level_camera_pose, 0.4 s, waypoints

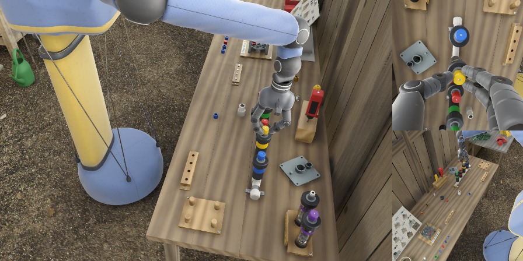R 247 805 831, -8 100 1, -98 -8 20, 16, tips 0 -19 176, 15 17 179, -15 21 178. Base. Camera 1019, 0 70 71, 100 0 0
R562701458492600501402492520016t500500500i500500500m500500500 B500500500

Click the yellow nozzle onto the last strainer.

R562699458492600501402492520026t500493500i500508500m500507500 B500500499
